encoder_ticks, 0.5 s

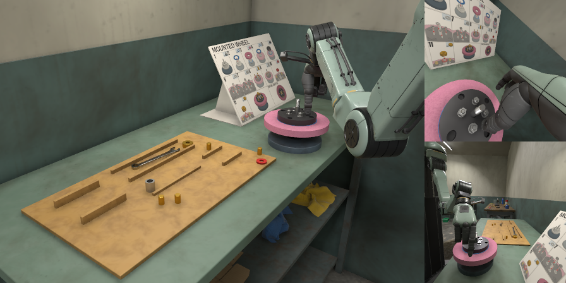R joints 28 25 95 -15 -83 21, 639 -334 120, 3 -3 -100, 62 -78 4, 59, tips 20 3 149, 20 110 150, 8 53 90, -13 49 79. Torso joints 693. Base. Camera -116 556 493, 75 -52 -41, -57 -82 0
2364,2334,3127,1879,1100,2282,59,20,3,149,20,110,150,8,53,90,-13,49,79,693,0,0,2048

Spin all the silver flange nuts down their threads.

2344,2324,3145,1867,1090,2296,59,20,2,149,20,110,150,8,53,90,-13,48,79,693,0,0,2048
